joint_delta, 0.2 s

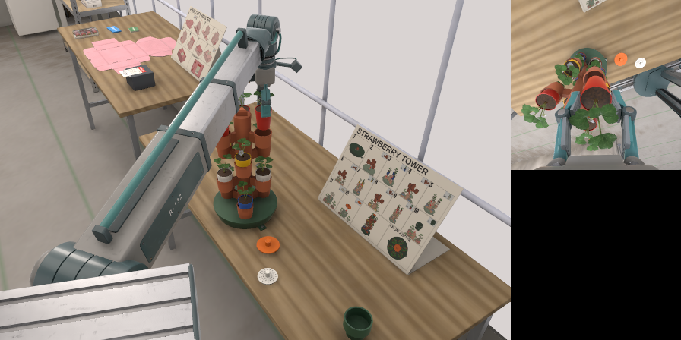R joints 32 103 150 150 0 -103 58, 679 -393 1124, 0 0 -100, -100 0 0, 49. Torso joints 694. Base. Camera -430 -174 1729, 79 -14 -59, -18 -98 -2

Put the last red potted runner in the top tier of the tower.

R499497500500502504502497 B500500500
